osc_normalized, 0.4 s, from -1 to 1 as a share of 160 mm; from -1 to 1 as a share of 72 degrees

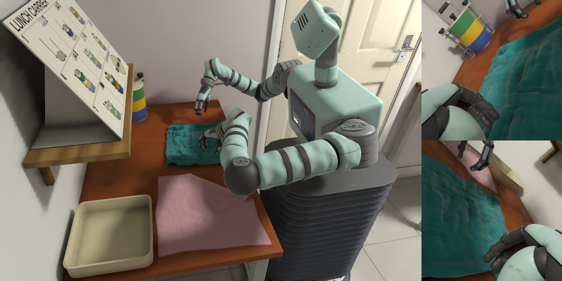R 396 -375 65, 5 7 -100, 68 73 8, 29, tips 13 18 104, 17 60 105, 3 60 105. L 409 -103 64, 7 -5 -100, -72 69 -8, 34, tips 13 -17 104, 18 -63 105, 3 -63 105. Base. Camera 574 759 753, -15 -79 -59, -98 18 1

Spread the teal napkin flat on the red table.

[0.455, -0.017, -0.035, -0.030, 0.025, -0.046, 0.30, -0.005, 0.002, 0.000, 0.000, -0.003, -0.001, 0.003, 0.000, 0.001, 0.551, -0.060, -0.036, 0.030, 0.028, -0.176, 0.15, 0.000, 0.007, 0.000, 0.000, 0.000, 0.000, 0.000, 0.000, 0.000, 0.000, 0.000, 0.000]
